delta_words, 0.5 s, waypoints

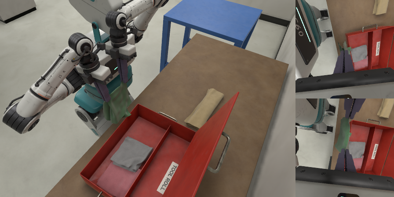R -168 634 541, 17 99 -3, 83 -16 -53, 3. L -102 632 650, 5 98 -20, 83 -15 -54, 3. Base. Camera 904, 0 76 65, 100 -1 0

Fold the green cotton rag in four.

R right 6 up 11 tipnear 1 tipleft 2 close 1 L right 6 up 6 away 1 tipnear 1 tipleft 2 open 3 B500500500
